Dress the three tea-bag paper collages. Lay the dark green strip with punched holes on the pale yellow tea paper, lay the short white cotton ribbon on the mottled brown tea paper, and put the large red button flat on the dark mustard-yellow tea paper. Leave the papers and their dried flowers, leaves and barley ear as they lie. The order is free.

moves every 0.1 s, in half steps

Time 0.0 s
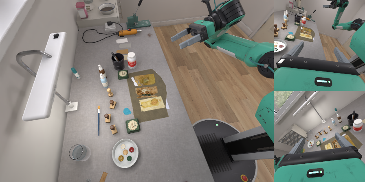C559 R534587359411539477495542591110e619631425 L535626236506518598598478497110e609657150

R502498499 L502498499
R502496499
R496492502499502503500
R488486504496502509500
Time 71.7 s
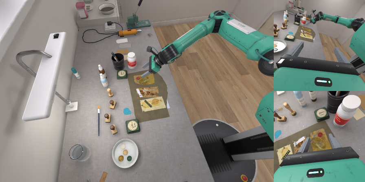C559 R503657380435576505508500600078e613606431 L535626236507518598598478497110e609657149

R559438492500498500540
R551446494499500498525
R538460496
R526476498
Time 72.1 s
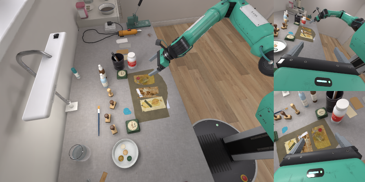C559 R513647379436577505508500600110e620584432 L535626236506518598598478497110e609657149

R512488498
hold
hold
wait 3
R503498501
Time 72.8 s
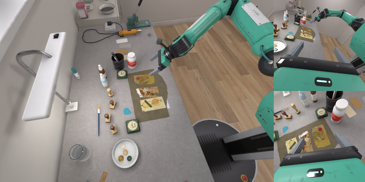C559 R514646379436577505508500600110e620581432 L535626236507518598598478497110e609657150

hold
hold
hold
hold
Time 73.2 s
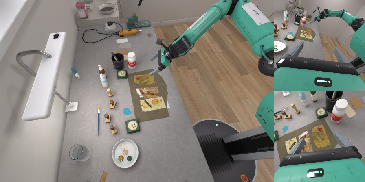C559 R514646379436577505508500600110e621580432 L535626236506518598598478497110e609657149

hold
hold
hold
hold
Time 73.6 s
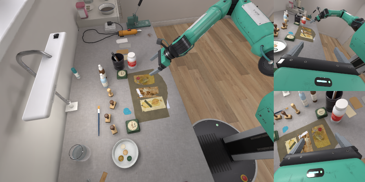C559 R514646379436577505508500600110e621580432 L535626236506518598598478497110e609657149

done
